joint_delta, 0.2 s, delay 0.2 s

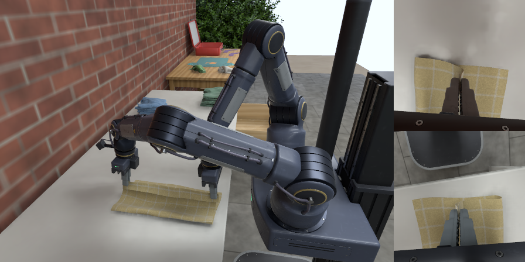R joints -64 53 -24 112 13 35 -142, 304 62 868, -5 0 -100, 6 100 0, 2. L joints -2 69 30 61 -56 64 40, 630 46 869, 13 0 -99, -4 -100 -1, 2. Torso joints 530. Base. Camera 214 729 1457, 19 -87 -46, -98 -19 -3

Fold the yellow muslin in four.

R547522515541499427461501 L476545488481484474524501 B500500500
